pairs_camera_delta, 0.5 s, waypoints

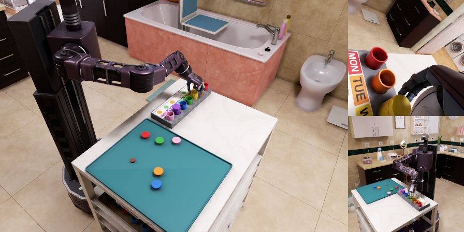R 103 -121 1252, -1 77 63, 100 4 -3, 30, tips 12 15 105, 21 58 105, 5 58 105, -8 36 47, -18 35 43. Base. Camera 823, 1 -74 -67

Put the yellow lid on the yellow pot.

position x=+0 y=+0 z=-1 rotation rx=+0.0 ry=-0.1 rz=+0.1 grip=+5 thumb thumb_x=+0 thumb_y=-3 thumb_z=+0 index index_x=+0 index_y=+3 index_z=+0 middle middle_x=+0 middle_y=+3 middle_z=+0 ring ring_x=+0 ring_y=+0 ring_z=+0 little little_x=+0 little_y=+0 little_z=+0 | base forward=+0 left=+0 turn_left=+0.0
